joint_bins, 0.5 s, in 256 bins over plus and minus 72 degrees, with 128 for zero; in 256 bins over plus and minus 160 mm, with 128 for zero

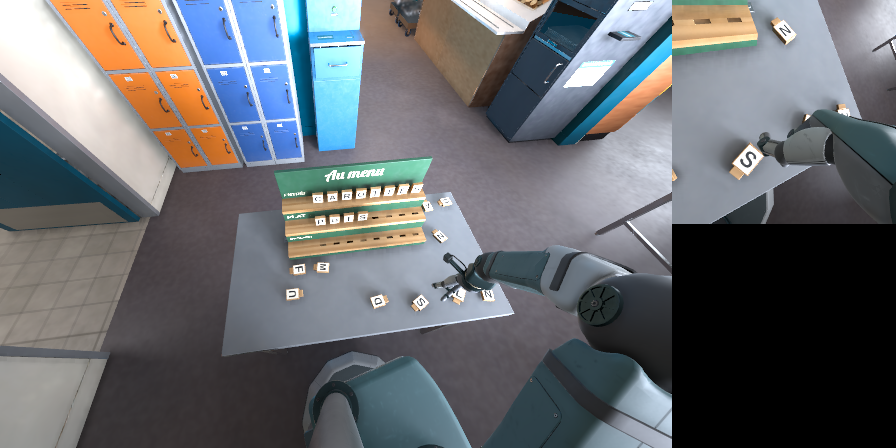R joints -42 40 112 28 26, 355 302 79, -58 -16 -80, 77 21 -60, 0, tips 52 53 111, 21 42 64, 4 52 123. Torso joints 710. Base. Head 70 58. Camera -36 238 828, 18 50 -84, 94 -34 0

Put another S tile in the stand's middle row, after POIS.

128 132 127 125 128 0 128 128 128 128 128 128 128 128 128 128 128 128 128 128 128
